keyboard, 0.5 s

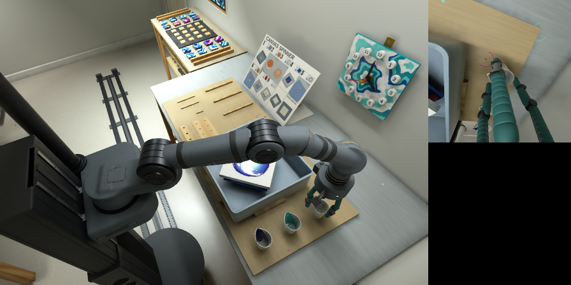R 305 839 372, 0 100 0, 100 0 -8, 66. Base. Camera 1737, -7 77 63, 100 9 0

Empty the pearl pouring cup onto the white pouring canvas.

> a16 r77 s2 z19
